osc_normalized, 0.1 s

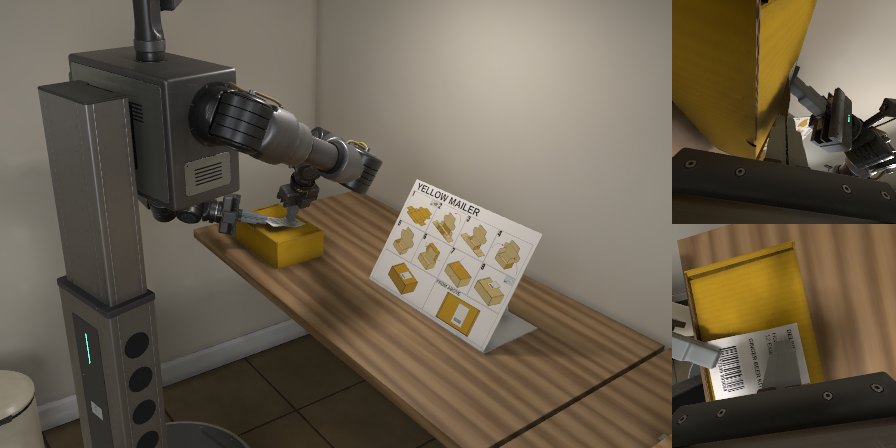R 523 60 98, 9 42 -90, 98 -22 0, 0. L 441 92 104, 69 -70 -18, 21 -4 98, 0. Base. Camera -775 -1232 887, 69 60 -41, 66 -75 3

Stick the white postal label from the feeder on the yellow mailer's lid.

[0.000, 0.000, 0.000, 0.000, 0.000, 0.000, 1.00, 0.000, 0.000, 0.000, 0.000, 0.000, 0.000, 0.76, 0.000, 0.000, 0.000]
